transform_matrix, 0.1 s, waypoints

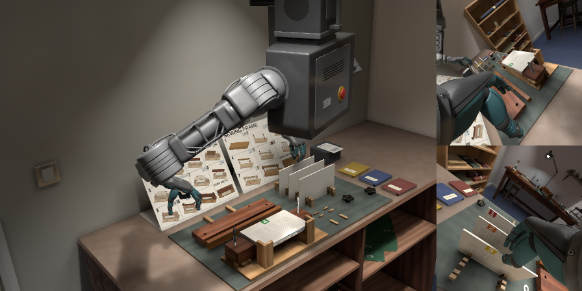R 247 -397 171, 0 0 -100, -96 27 0, 15, tips 15 32 124, 24 62 125, 7 62 125, -10 40 66. L 361 246 200, 0 0 -100, 58 81 0, 86, tips 15 4 124, 24 -97 125, 6 -97 125, -10 -40 66. Base. Camera -661 1316 1059, 57 -72 -39, -80 -60 -6
right matrix: -0.267 -0.964 -0.003 0.247 -0.964 0.267 0.001 -0.397 0.000 0.003 -1.000 0.171; gripper: 0.015; thumb: 0.015 0.032 0.124; index: 0.024 0.062 0.125; middle: 0.007 0.062 0.125; ring: -0.010 0.040 0.066
left matrix: -0.813 0.582 -0.001 0.361 0.582 0.813 -0.003 0.246 -0.001 -0.003 -1.000 0.200; gripper: 0.086; thumb: 0.015 0.004 0.124; index: 0.024 -0.097 0.125; middle: 0.006 -0.097 0.125; ring: -0.010 -0.040 0.066
base: 0.000 0.000 0.000

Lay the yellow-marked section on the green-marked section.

right matrix: -0.267 -0.964 -0.009 0.246 -0.964 0.267 0.001 -0.399 0.001 0.009 -1.000 0.149; gripper: 0.009; thumb: 0.015 0.036 0.124; index: 0.024 0.059 0.125; middle: 0.007 0.060 0.125
left matrix: -0.813 0.582 -0.001 0.360 0.582 0.813 -0.003 0.245 -0.001 -0.003 -1.000 0.201; thumb: 0.015 0.005 0.124; ring: -0.010 -0.040 0.067
